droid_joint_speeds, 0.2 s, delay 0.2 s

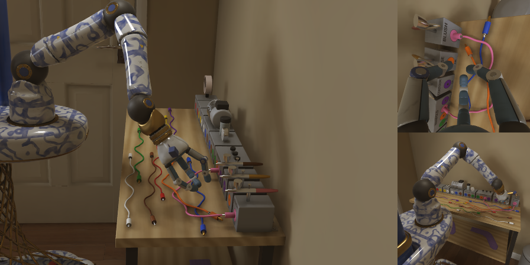R joints 6 54 -46 105 -63 -39 -105, 563 -366 84, 61 -27 -74, -67 32 -67, 24, tips 0 -32 147, 12 7 147, -12 7 147. Torso joints 532. Base. Camera 405 -1501 660, 13 93 -35, 99 -11 6

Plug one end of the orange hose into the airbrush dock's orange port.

[-0.40, 0.29, -0.14, 0.07, 1.03, 0.33, -0.01, 0.83, 0.000, 0.000, 0.000, 0.000, 0.000, 0.000, 0.000, 0.000, 0.000, 0.000, 0.000, 0.000, 0.00]
